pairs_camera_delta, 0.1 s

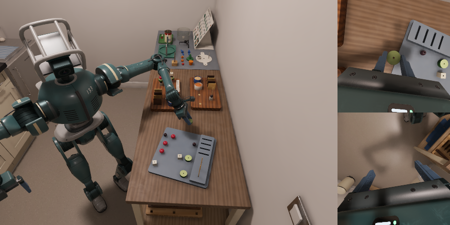R -584 324 779, 0 72 70, 72 -48 50, 110. L 124 47 1267, 49 67 55, -15 69 -71, 36. Base. Camera 1011, 0 -72 -70

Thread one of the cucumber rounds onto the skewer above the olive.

R: position x=+0 y=+0 z=+0 | L: position x=+21 y=-43 z=+23 rotation rx=+0.0 ry=-0.6 rz=-0.6 grip=-1 | base forward=+0 left=+0 turn_left=+0.0
